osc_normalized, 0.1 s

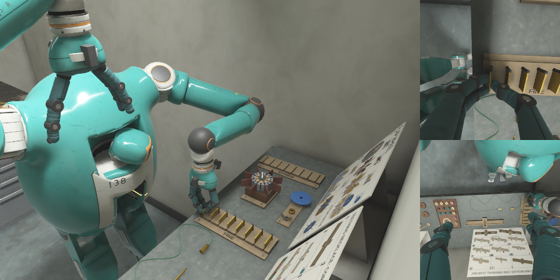R 270 -140 436, 0 1 -100, 0 100 1, 126, tips 0 -75 146, 12 74 147, -12 74 147. L 296 138 39, 0 2 -100, 100 -1 0, 0, tips 0 9 146, 12 -8 147, -12 -8 147. Base. Camera 742 -399 660, -54 69 -48, 79 61 -2

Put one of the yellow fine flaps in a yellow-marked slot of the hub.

[0.000, 0.000, 0.000, 0.000, 0.000, 0.000, -1.00, 0.000, 0.000, 0.000, 0.000, 0.000, 0.000, 0.000, 0.000, 0.000, 0.015, 0.015, 0.093, -0.005, 0.005, 0.014, 1.00, 0.000, -0.063, -0.050, 0.000, 0.052, -0.035, 0.000, 0.052, -0.034, 0.000, 0.000, 0.000]
